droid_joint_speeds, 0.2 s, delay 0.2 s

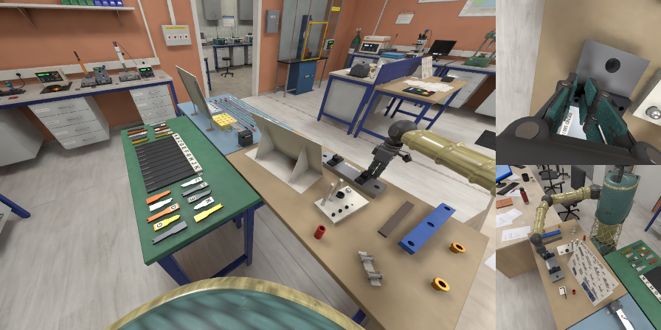R joints 91 47 86 76 91 87 -24, 887 -370 60, -1 0 -100, -80 60 1, 15. Torso joints 615. Base. Camera 129 26 622, 72 24 -65, 32 -95 0

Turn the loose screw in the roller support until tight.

[0.02, 0.14, -0.02, 0.15, 0.00, 0.00, 0.01, 0.88, 0.000, 0.000, 0.000, 0.00]
